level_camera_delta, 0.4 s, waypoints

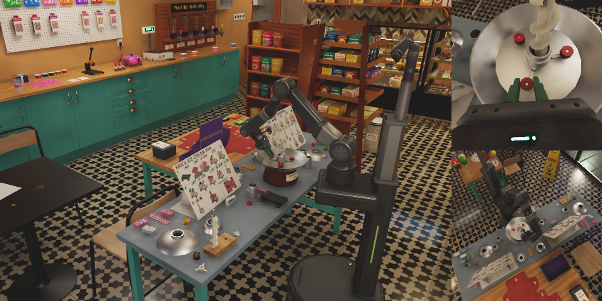R 278 950 2061, 60 78 -16, -26 0 -96, 27. Base. Camera 1093, 0 41 91, 100 0 0

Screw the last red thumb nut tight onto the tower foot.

R500502500501542500473
